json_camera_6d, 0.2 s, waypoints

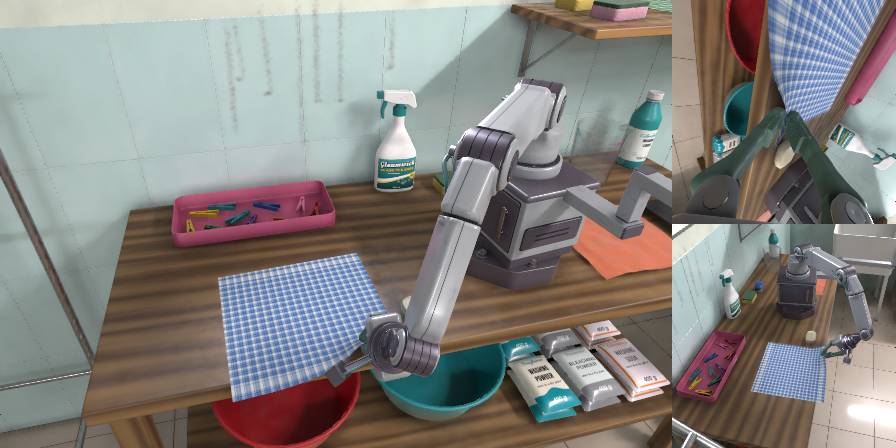R 56 194 747, -17 20 97, -18 -97 17, 2. Camera 622, 0 -82 -57
{"arm": {"position": [0.056, 0.194, 0.747], "rotation": [-0.970, 0.142, -0.198, -0.176, -0.970, 0.169], "gripper": 0.002}}

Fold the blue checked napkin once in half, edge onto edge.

{"arm": {"position": [0.057, 0.179, 0.749], "rotation": [-0.970, 0.151, -0.193, -0.204, -0.932, 0.299], "gripper": 0.000}}
